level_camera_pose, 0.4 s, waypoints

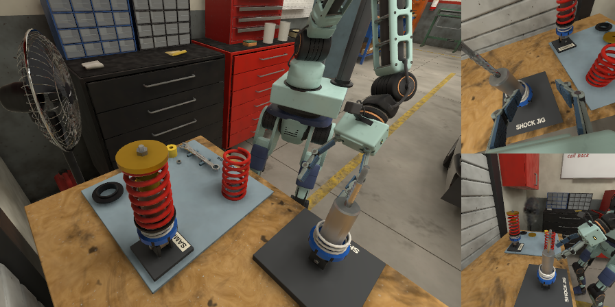R 232 372 396, -55 68 -48, -64 1 77, 86. Base. Camera 552, 3 59 81, 100 -5 0
R558593349445568452436501577086 B500500500

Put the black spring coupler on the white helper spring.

R525582361436568464451501587086
